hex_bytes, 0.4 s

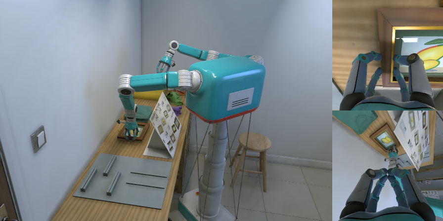R -17 681 1884, -41 81 -41, 9 -41 -91, 5, tips 0 -9 124, 9 0 123, 0 9 123, -9 0 123. L -195 1049 1634, -1 100 -2, -57 1 82, 34, tips 0 22 121, 25 0 122, 0 -25 122, -24 0 122. Base. Camera 1079, 2 46 89, 100 -4 0

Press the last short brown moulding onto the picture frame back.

7FD8027FB800800800F7A8008008008008008008008008008008008008018027B5800800800D93800800800800800800800800800800800800800800800
